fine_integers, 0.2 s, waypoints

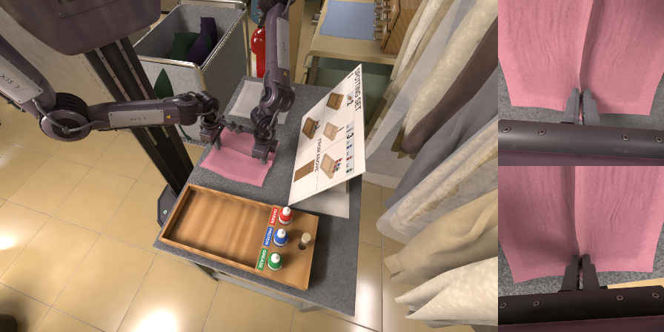R 171 142 16, 0 0 -100, 43 -90 0, 4. L 348 223 16, 1 0 -100, -43 90 0, 4. Base. Camera 699 -119 701, -45 34 -83, 67 74 -6
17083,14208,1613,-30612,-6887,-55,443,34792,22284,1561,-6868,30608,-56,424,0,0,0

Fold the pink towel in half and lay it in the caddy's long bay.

17119,14096,1909,-30640,-6863,-59,0,34747,22317,1881,-6854,30621,-49,0,-5,15,4
